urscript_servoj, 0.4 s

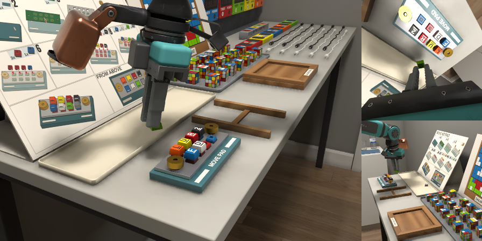R joints -52 6 102 6 61 -29, 469 554 73, 4 20 -98, -98 20 0, 15. Camera 20 819 293, 74 -54 -40, -59 -81 -1
servoj([-0.9052, 0.1092, 1.7851, 0.1073, 1.0640, -0.5035])
rq_move(219)

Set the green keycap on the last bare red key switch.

servoj([-0.9579, -0.0012, 1.9247, -0.0728, 1.0206, 0.3658])
rq_move(225)
